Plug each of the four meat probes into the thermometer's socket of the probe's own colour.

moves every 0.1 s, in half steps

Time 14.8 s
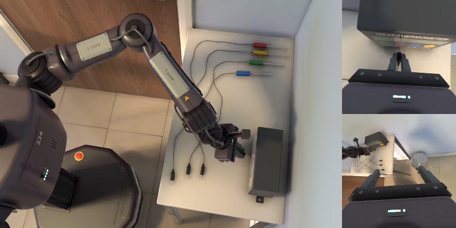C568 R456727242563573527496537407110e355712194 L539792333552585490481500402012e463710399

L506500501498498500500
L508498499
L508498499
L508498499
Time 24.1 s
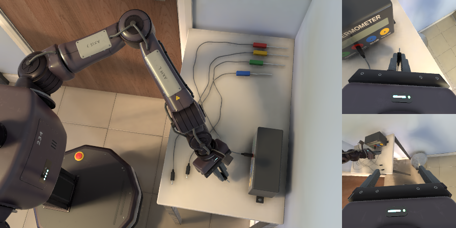C568 R456727242563573527496537407110e354712194 L523792314537585463428500430010e462711403

L520498494500466500500e511498465
L520498494500464500500e511496461
L522498496500464500500e511504461
L520498496500464500500e510504457
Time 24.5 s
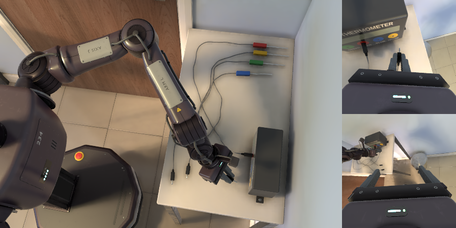C568 R456727242563573527496537407110e354712194 L529792312546585475453500412010e464711395

L520500496500464500500
L524500496500466498500
L524502498500470498500
L516502501500476500500
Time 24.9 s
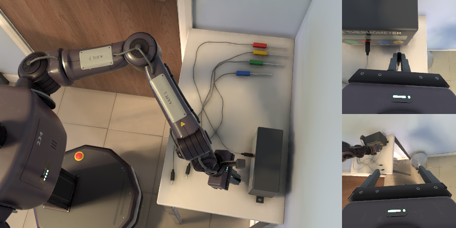C568 R456727242563573527496537407110e354712194 L534792311551585488476500403010e466712385

L510502501500486500500
L504500504500494500500
L500498504
hold
hold
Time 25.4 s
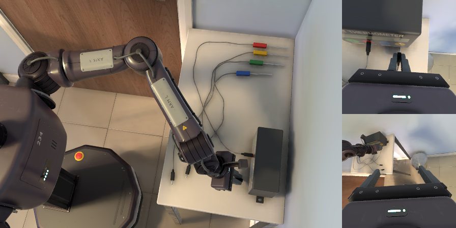C568 R456727242563573527496537407110e354712194 L535792312551585490481500402010e467713382

hold
L502496502500498500500
L506496501
L508496501
L508498501
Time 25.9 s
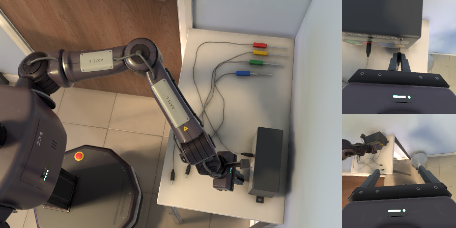C568 R456727242563573527496537407110e354712194 L536792311551585491482500402010e467713381

L508498499
L508498499
L508498501
L510496501
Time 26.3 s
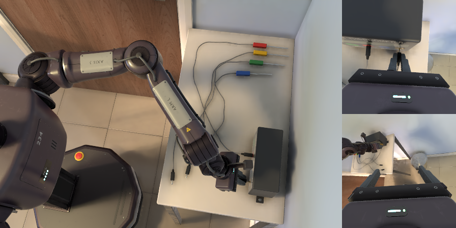C568 R456727242563573527496537407110e354712194 L538792311551586491482500402010e467714380

L512496499
L512496499
L512496499
L514496499
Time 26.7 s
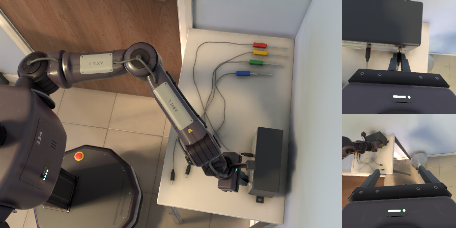C568 R456727242563573527496537407110e354712194 L540792311550586491482501402010e467714378

L518496498
L520496498498500496500
L524496498
L520496498
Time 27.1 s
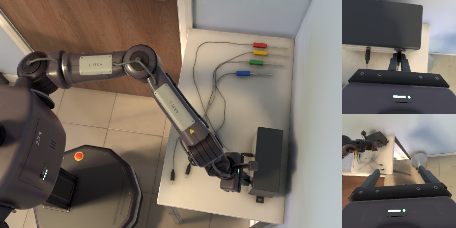C568 R456727242563573527496537407110e354711194 L541792310549586491481500402010e467715377

L516496501
L510496501e500494500
L506496501
L500496502
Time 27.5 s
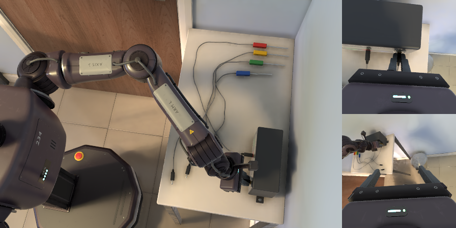C568 R456727242563573527496537407110e354711194 L541792310550586491482500402010e467714377

L496496502
L494494503
hold
hold
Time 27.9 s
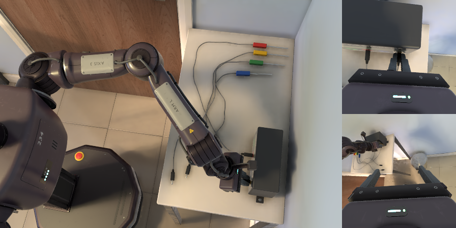C568 R456727242563573527496537407110e354712194 L541792310551585491482500402010e467714378

L498494502500500500515
hold
L496488502
L488478503498504498500
